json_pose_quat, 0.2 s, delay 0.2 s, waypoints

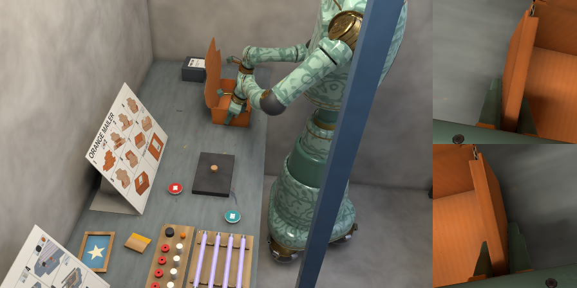R 425 -149 826, 34 -1 -94, -1 -100 0, 9. L 429 81 826, 35 0 -94, -2 -100 -1, 9. Base. Camera 251 1500 1968, 12 -74 -67, -99 -16 1
{"right": {"position": [0.425, -0.149, 0.826], "rotation": [0.002, 0.985, -0.007, 0.174], "gripper": 0.009}, "left": {"position": [0.429, 0.081, 0.826], "rotation": [0.001, -0.984, 0.012, -0.178], "gripper": 0.009}, "base": [0.000, 0.000, 0.000]}

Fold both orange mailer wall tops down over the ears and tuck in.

{"right": {"position": [0.425, -0.149, 0.808], "rotation": [0.000, 0.985, -0.009, 0.174], "gripper": 0.008}, "left": {"position": [0.429, 0.083, 0.808], "rotation": [0.001, -0.984, 0.015, -0.179], "gripper": 0.008}}
